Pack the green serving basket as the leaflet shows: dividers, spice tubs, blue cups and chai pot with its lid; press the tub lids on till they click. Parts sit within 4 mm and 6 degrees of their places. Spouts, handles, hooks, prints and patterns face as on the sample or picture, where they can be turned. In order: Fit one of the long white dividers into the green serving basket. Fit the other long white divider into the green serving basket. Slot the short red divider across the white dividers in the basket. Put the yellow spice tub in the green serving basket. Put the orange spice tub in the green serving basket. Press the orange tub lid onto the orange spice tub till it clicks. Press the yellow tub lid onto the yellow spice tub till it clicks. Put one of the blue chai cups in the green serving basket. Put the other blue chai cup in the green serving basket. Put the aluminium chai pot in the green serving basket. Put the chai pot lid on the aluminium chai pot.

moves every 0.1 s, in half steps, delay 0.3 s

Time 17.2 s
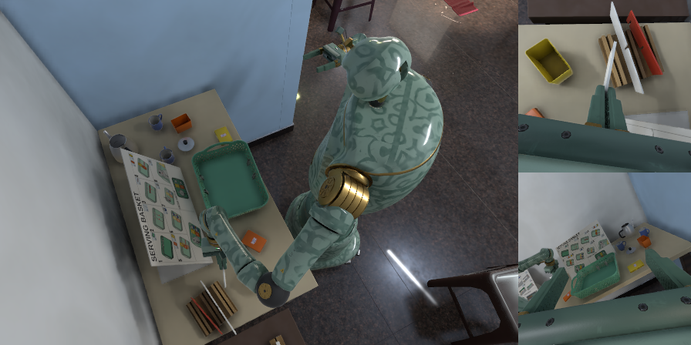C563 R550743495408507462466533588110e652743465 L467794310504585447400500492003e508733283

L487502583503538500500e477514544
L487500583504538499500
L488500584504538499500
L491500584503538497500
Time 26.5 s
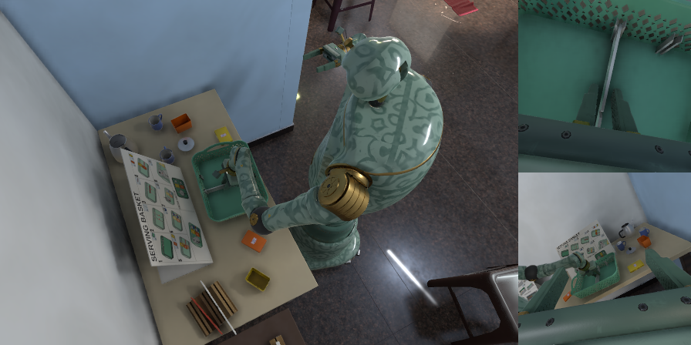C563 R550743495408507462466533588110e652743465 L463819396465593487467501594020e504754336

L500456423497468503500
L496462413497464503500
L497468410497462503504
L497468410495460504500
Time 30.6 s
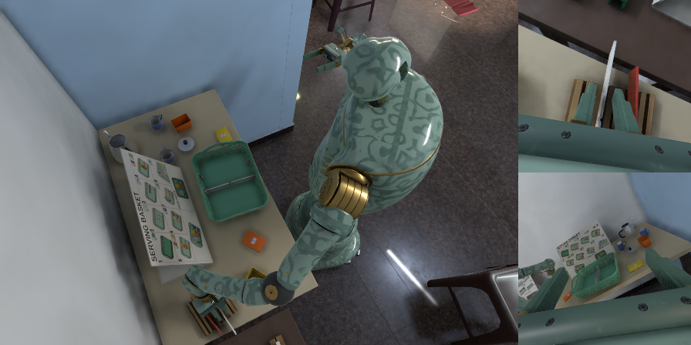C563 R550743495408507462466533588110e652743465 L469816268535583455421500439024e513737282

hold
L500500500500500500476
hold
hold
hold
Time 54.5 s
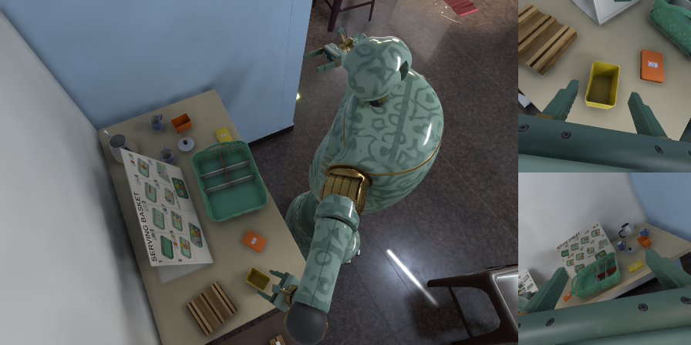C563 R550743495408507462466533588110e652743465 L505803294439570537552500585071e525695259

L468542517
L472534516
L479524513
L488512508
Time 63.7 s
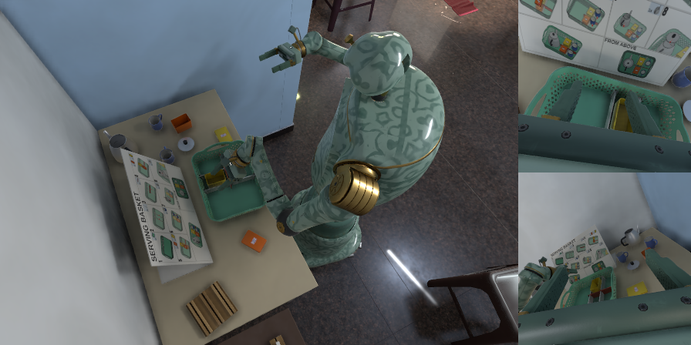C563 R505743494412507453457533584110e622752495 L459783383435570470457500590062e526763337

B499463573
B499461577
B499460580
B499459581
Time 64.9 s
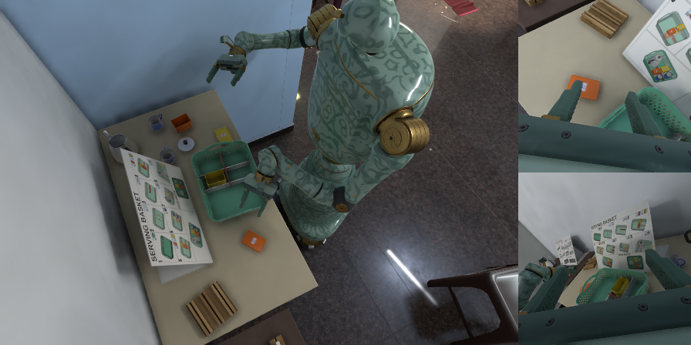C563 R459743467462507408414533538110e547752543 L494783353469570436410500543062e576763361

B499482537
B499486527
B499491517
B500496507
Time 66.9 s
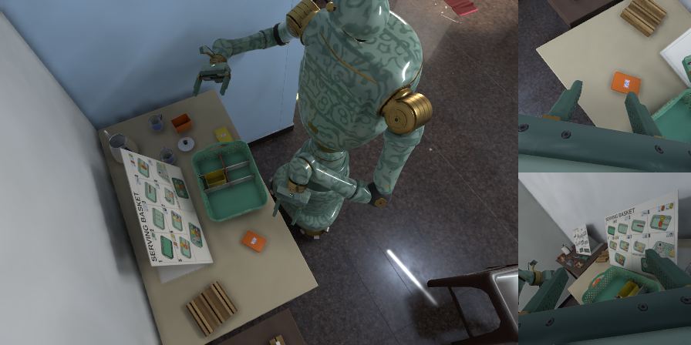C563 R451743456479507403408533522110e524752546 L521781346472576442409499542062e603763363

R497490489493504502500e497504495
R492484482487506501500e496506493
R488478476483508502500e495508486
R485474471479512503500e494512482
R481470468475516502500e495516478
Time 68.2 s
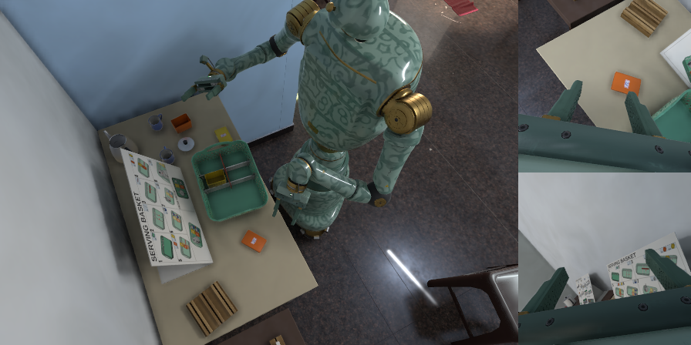C563 R441731441452473416417547532110e520759535 L521781346473576442409500542062e603763363

R480540464505526466500e476508465
R485556469516524463500e473502470
R488566481528522464500e468496481 L500498500
R494574492540516465500e463490491
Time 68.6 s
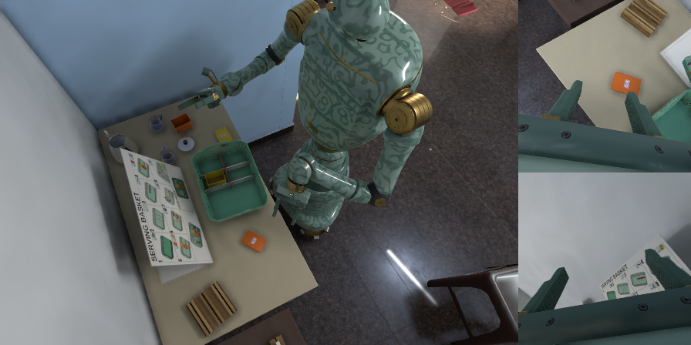C563 R435733433431476432436565542110e517762526 L521781346473576442409500542062e603763363

R501578504550506467500e461486498
R509576513556498469500e462482505
R515570520559492472500e461478507
R522562526558488476500e465478509
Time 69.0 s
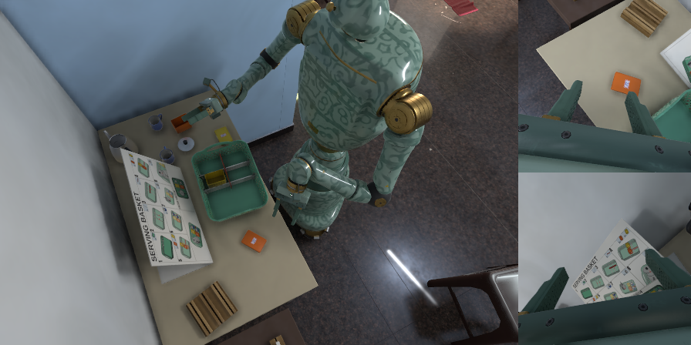C563 R432747428418508443463568563110e511762521 L521781346473576442409500542062e603763363

R527556530555482477500e468478510
R529546532553478479500e471480509
R529536532548476481500e475480508
R529530530541476484500e478482507
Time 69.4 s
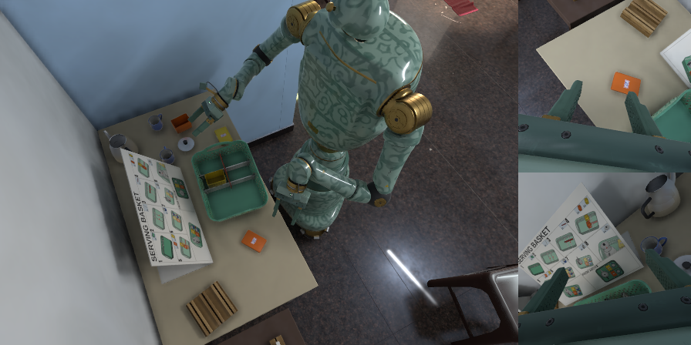C563 R436764432428550453470539587110e501757523 L521781346473576442409500542062e603763363

R528524528536478487500e482484508
R525518525532480490500e484488504
R518510519523484491500e489490503
R515508514516488494500e491494504
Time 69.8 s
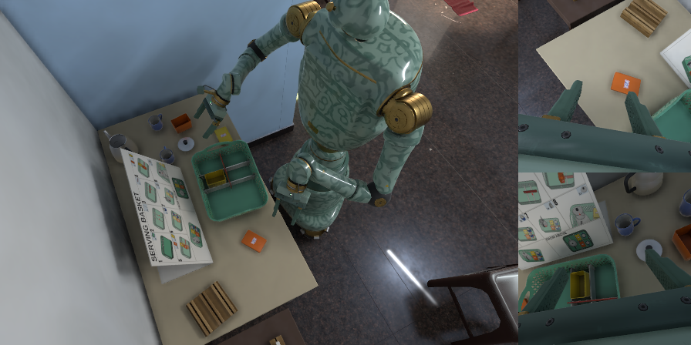C563 R442772439443573463458513590110e497753525 L521781346473576442409500542062e603763363

R508504510511492497500e495496503
hold
hold
R502500500500500500500
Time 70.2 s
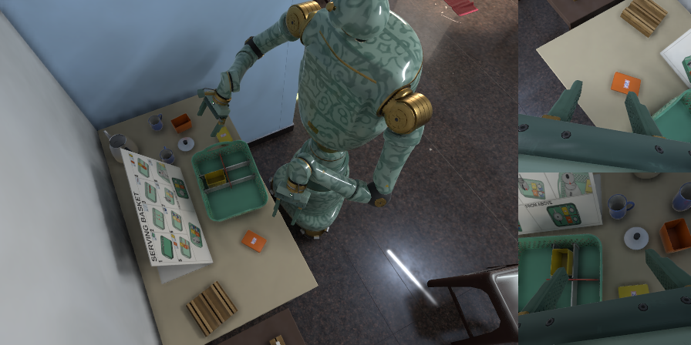C563 R446774443451581469448501585110e495751525 L521781346473576442409500542062e603763363

hold
R500500500500500500461
R491508510
R479520526
R462534544
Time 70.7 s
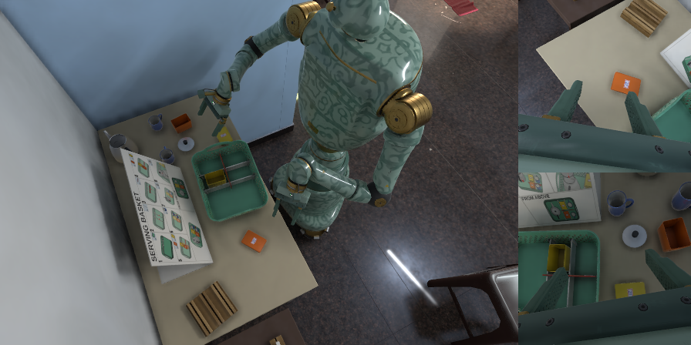C563 R446774443451582470447500585109e495751525 L521781346473576442409500542062e603763363

R450544559
R446550567500500498500e509478544
R443552570e509480537
R441552569e505482530
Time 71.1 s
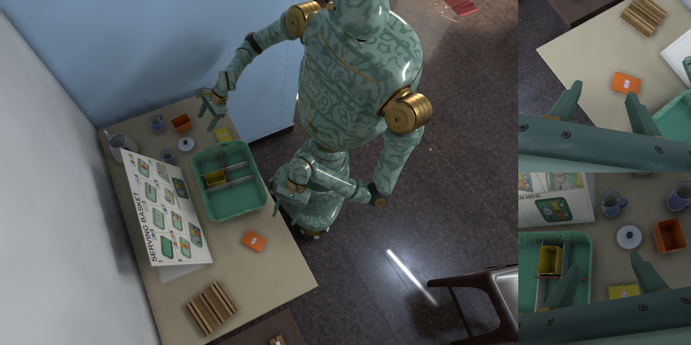C563 R441779448451582470447500585071e495749530 L521781346473576442409499542062e603763363

R441552567e502482523
R444552566e498486514
R447548563e496490507
R458538551e495494503
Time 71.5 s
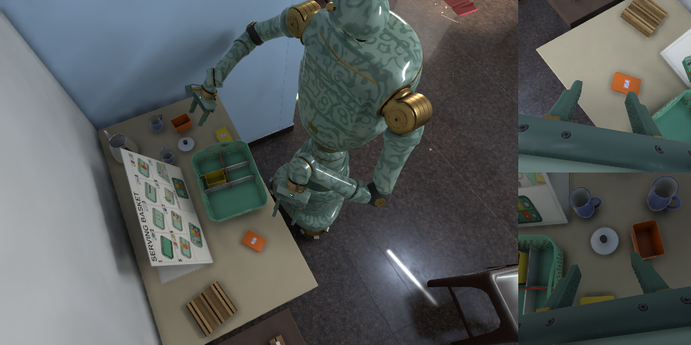C563 R427791464452583470447500585071e497743540 L521781346473576442409500542062e603763363

R470528538e494496499
R484516521e497500497
R494504509
hold
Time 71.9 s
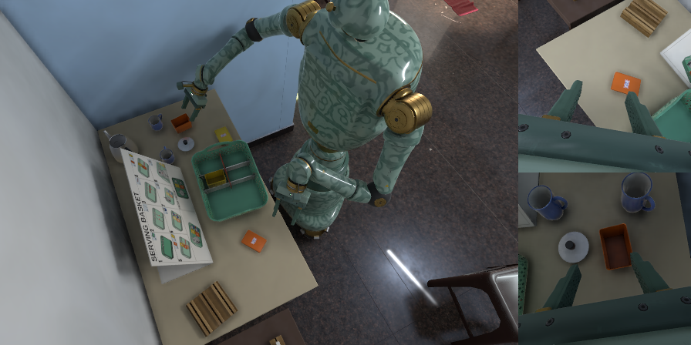C563 R418800476452583470447500585071e496741541 L521781346473576442409500542062e603763363

R502498500500500498500
hold
hold
R487514493
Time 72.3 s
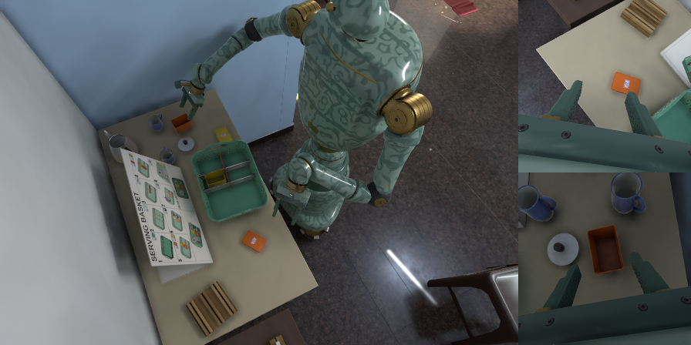C563 R415802479452583470447500585071e496741541 L521781346473576442409500542062e603763363

R473530485
R468542481
R470546482501500502500
R477538486
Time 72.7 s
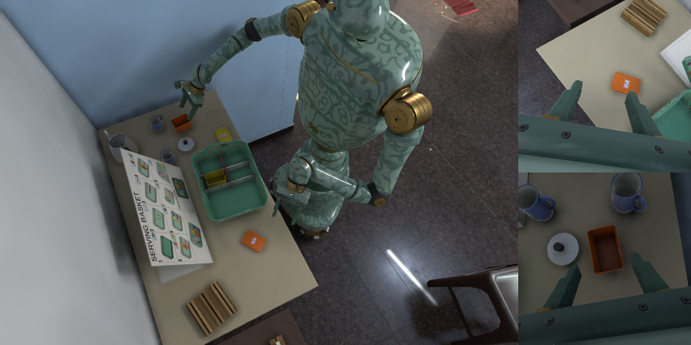C563 R413804478453583470447501585071e494743537 L521781346473576442409500542062e603763363

R486528490
R493514496
hold
hold
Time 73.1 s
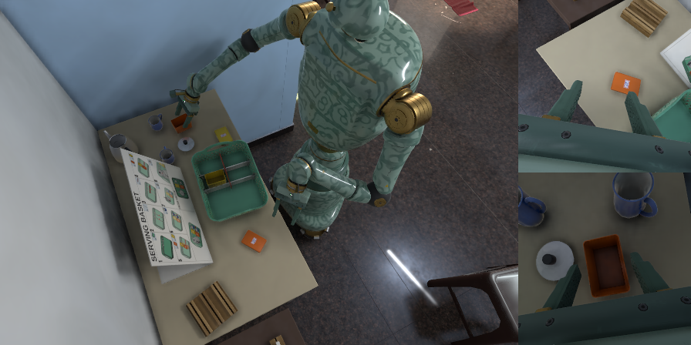C563 R407813474452583470447500585071e492747528 L521781346473576442409500542062e603763363

R500500500500500500477
R500500500
hold
hold
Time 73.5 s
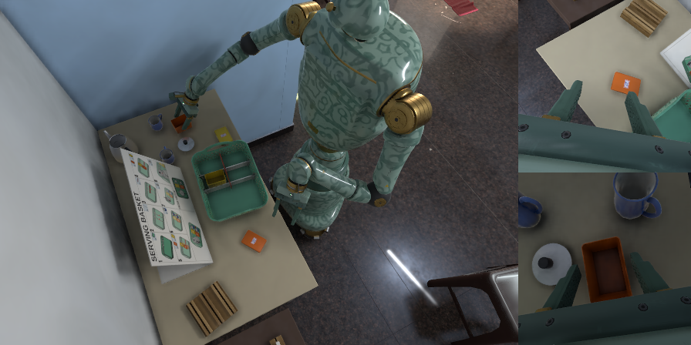C563 R407814474452583470447500585071e491747527 L521781346473576442409500542062e603763363

hold
hold
R502480500
R505462497
R519454484500502500500
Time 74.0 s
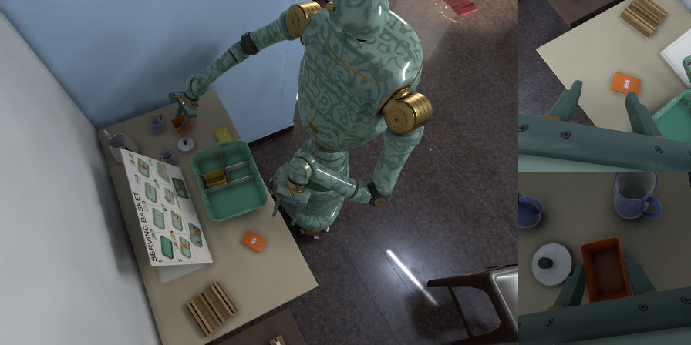C563 R407815474452583470447500585052e491747527 L521781346473576442409500542062e603763363

R535458468500504500500e513506512
R552456451500504500500e519514505
R563454440500506500500
R568452437500506500500
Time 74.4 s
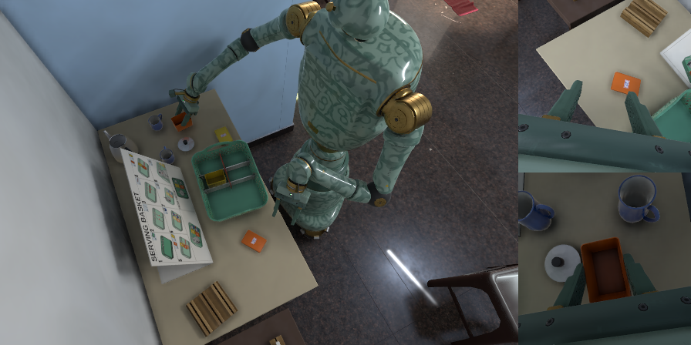C563 R411806470452583471448499585052e493746531 L521781346473576442409500542062e603763363

R570454437498506500500
R570452436498506500500e515526473
R568454435500506500500e516532461
R571458434500506500500
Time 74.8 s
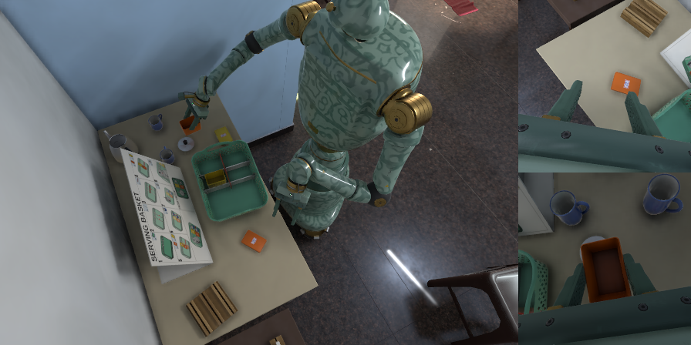C563 R425796457450582473452500588052e496750530 L521781346473576442409500542062e603763363

R574466430500506500500
R574478430500506500500
R576490429500506500500e535540428
R578504429500506500500
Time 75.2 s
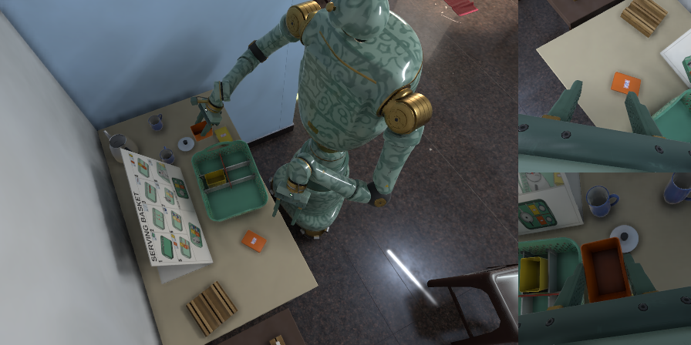C563 R440787443449582475456500590052e500757521 L521781346473576442409500542062e603763363

R578514431500508500500
R575524433500508500500
R573534434500506500500
R567538439500504500500
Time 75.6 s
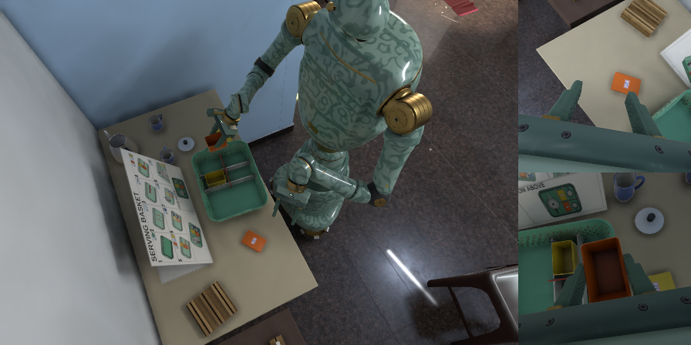C563 R455787430448582478460500592052e506763509 L521781346473576442409500542062e603763363

R564536444500504500500
R550526457498504501500
R535518470
R518510486
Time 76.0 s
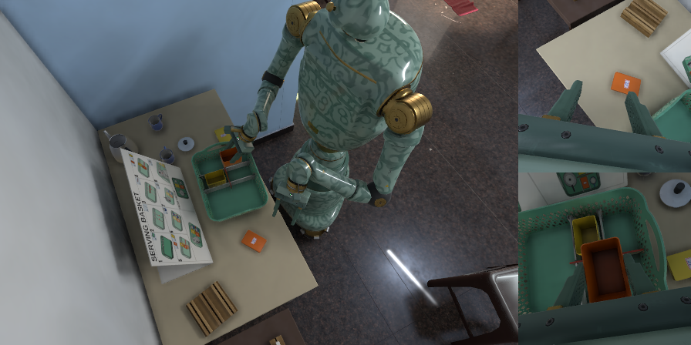C563 R471795415446582481465499594052e516768494 L521781346473576442409500542062e603763363

hold
R500500500
hold
R500502500
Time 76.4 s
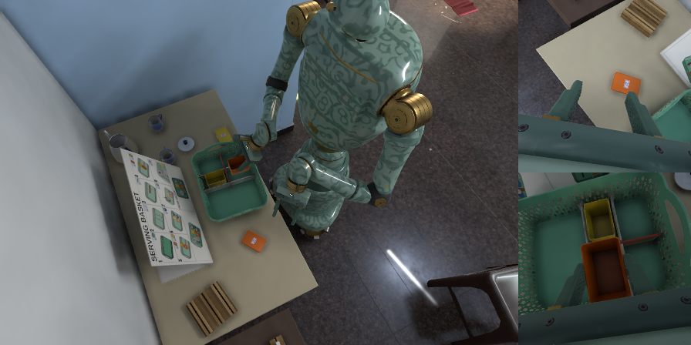C563 R476798411446582481466500594052e519768491 L521781346473576442409500542062e603763363

R498522500500502498500
R496546499
R498558500
R500558500
R502548500
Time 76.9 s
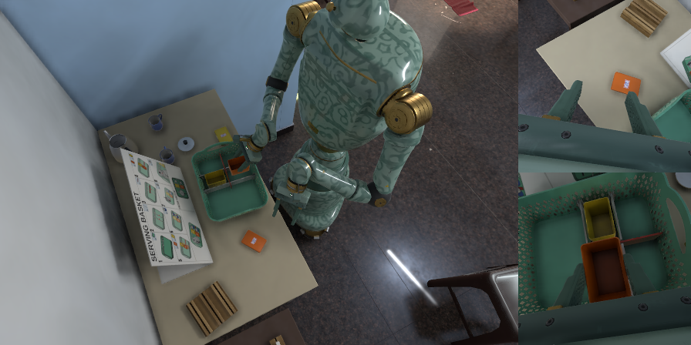C563 R476800411446582481467500594052e518768491 L521781346473576442409500542062e603763363

R501532502
R502516500
hold
R500500500
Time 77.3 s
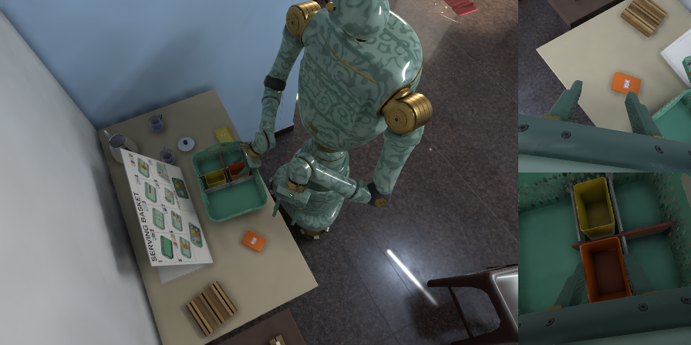C563 R475813410446582481467500594052e516768492 L521781346473576442409500542062e603763363

hold
R500500500500500500510
hold
hold
hold
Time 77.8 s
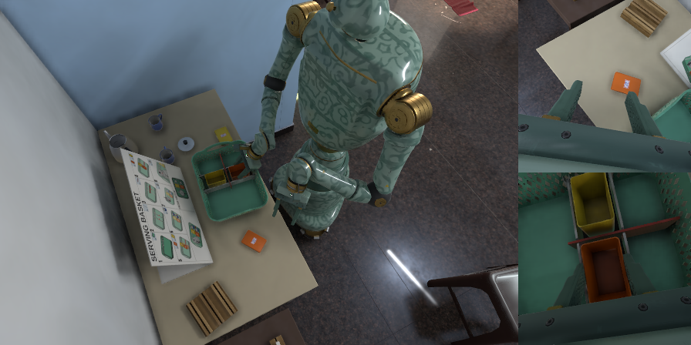C563 R476814410447582481467500594052e516768492 L521781346473576442409500542062e603763363

R501496502
R511482505
R522464510
R524452519
R519446530
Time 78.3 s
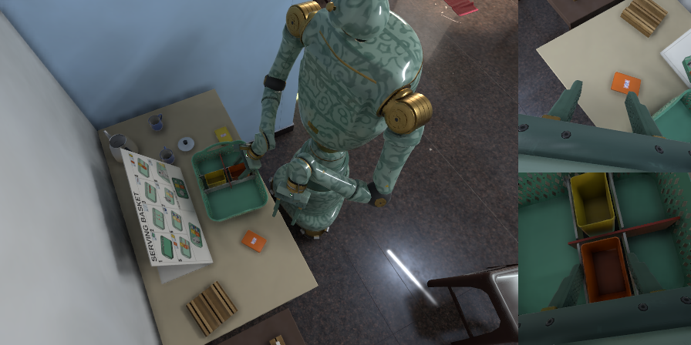C563 R476814410446582481467500594062e516768492 L521781346473576442409500542062e603763363

R503444552
R488444571
R479444581
R476446585
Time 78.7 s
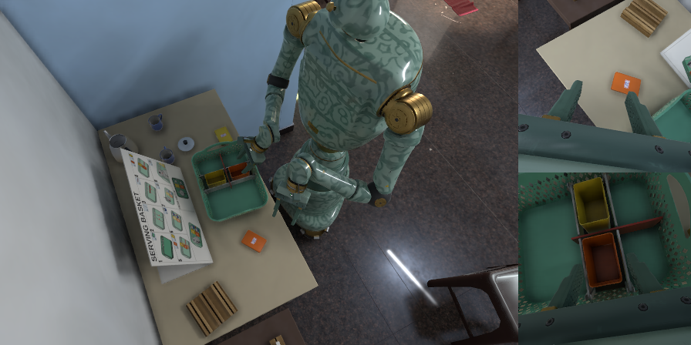C563 R480804414447582481467500594062e520769496 L521781346473576442409499542062e603763363

R477448581e505492559
R478452577
R483464560
R487474542
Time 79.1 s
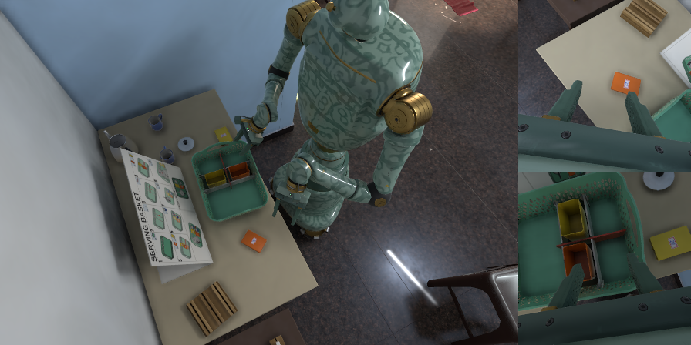C563 R477793431447582481467501594062e521768509 L521781346473576442409499542062e603763363

R495486521
hold
hold
hold
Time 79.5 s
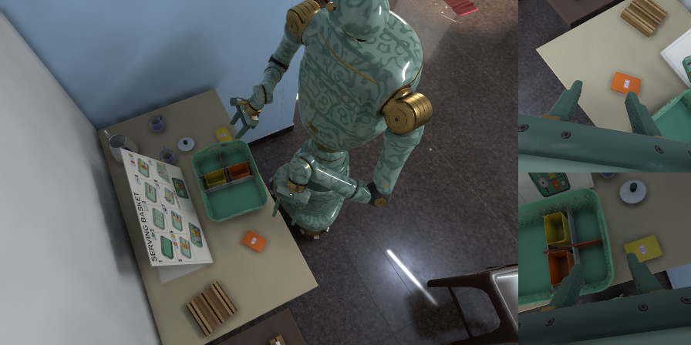C563 R473784444446582481467500594062e522766519 L521781346473576442409500542062e603763363

B500500495
B501502481
B503503466
R500500500 B504504459
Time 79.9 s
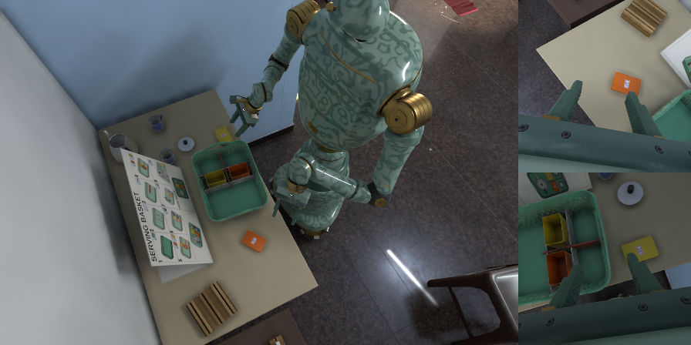C563 R473784445446582481467500594062e522766519 L521781346473576442409500542062e603763363

L500500500500500498500 B503503464
B501502480
hold
hold
